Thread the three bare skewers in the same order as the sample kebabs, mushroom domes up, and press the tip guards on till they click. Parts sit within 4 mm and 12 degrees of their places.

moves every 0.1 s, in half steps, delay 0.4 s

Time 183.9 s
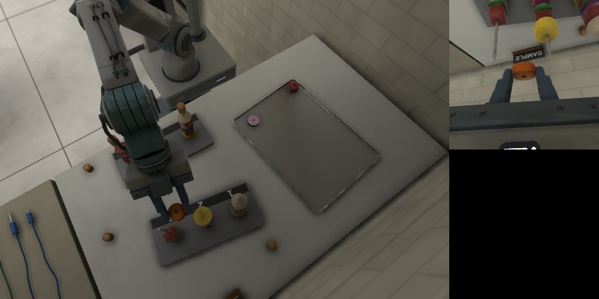C566 R471628266520580443594500534034e430590383

hold
R500500500
R500500500
R500506500
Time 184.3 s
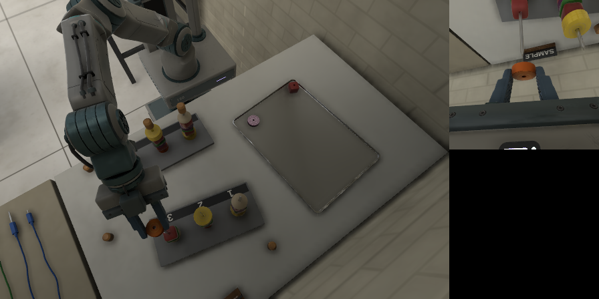C566 R462630259522580444593500536034e426596377

R501516503
R498524503500498500500
R499524502
R500522500
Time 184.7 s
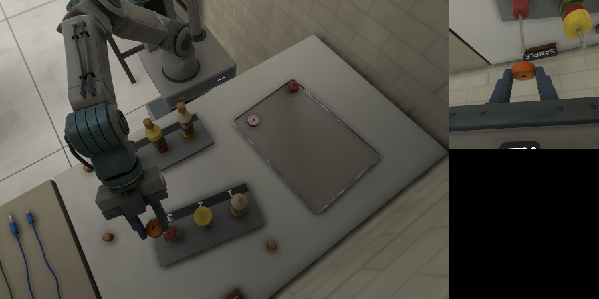C566 R462630259522580444593500536034e426596376

R502520501
R500522500
R500532500e489506499
R500548500e486508497
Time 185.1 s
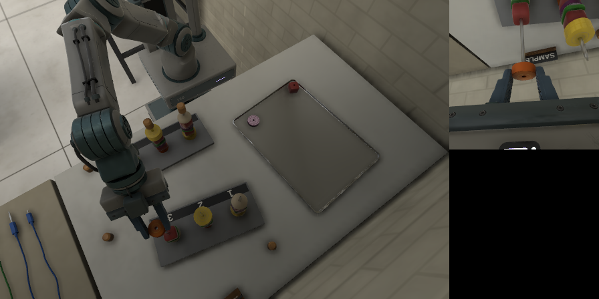C566 R462635260522580444593500537034e424596377

R500564500e488508498
R500572500e489508496
R500572500e490510492
R499558502e492510493
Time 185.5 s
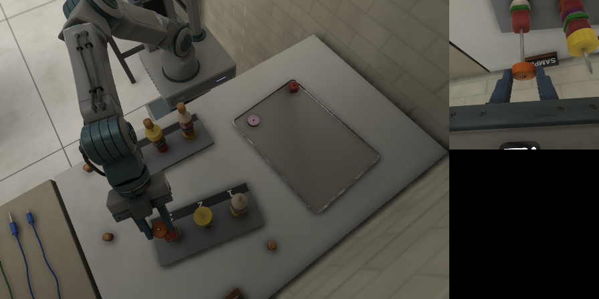C566 R462641260522580444593500537034e423597377

R499540502
R499522502500500500517
hold
hold
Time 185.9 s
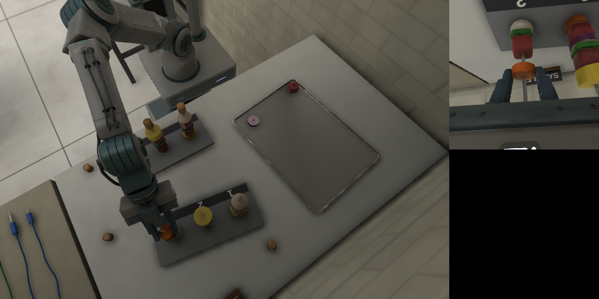C566 R462656260522580444593500537034e421598376

hold
hold
hold
R500484500
